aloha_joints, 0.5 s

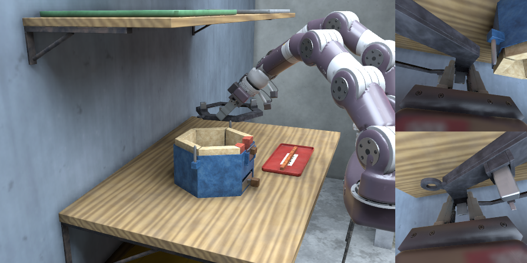R joints 22 17 29 78 48 26 -68, 607 -336 171, 66 8 -75, -13 99 0, 29. L joints -44 44 4 66 -47 46 80, 583 -148 170, 67 9 -74, -13 99 0, 29. Torso joints 685. Base. Camera 77 1086 513, 42 -86 -29, -90 -44 -1
[-0.764, 0.774, 0.077, 1.159, -0.827, 0.803, 1.390, 0.31, 0.389, 0.303, 0.503, 1.359, 0.834, 0.454, -1.189, 0.31, 0.685, 0.000, 0.000, 0.000]

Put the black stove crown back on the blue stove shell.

[-0.695, 0.474, 0.130, 1.496, -0.896, 0.819, 1.565, 0.00, 0.207, 0.196, 0.465, 1.459, 0.785, 0.484, -1.124, 0.00, 0.688, 0.000, 0.000, 0.000]
